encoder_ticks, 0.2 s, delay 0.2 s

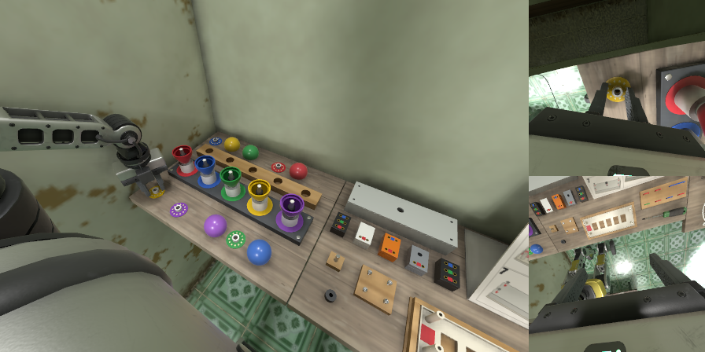R joints 13 125 21 120 -43 98 -143, 265 -305 1211, 0 0 -100, 0 -100 0, 110. L joints 79 99 -110 102 -100 59 -106, 275 538 836, 3 8 -100, 92 -38 0, 31. Torso joints 436. Base. Head 33 46. Camera 108 44 1310, 58 38 -72, 55 -84 0
2194,3466,2284,3418,1561,3165,417,110,2950,3180,801,3213,905,2717,844,31,436,0,0,2048,2425,2568

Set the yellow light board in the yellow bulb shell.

2194,3466,2284,3418,1561,3165,417,110,2950,3179,801,3213,905,2717,844,12,436,0,0,2048,2424,2568
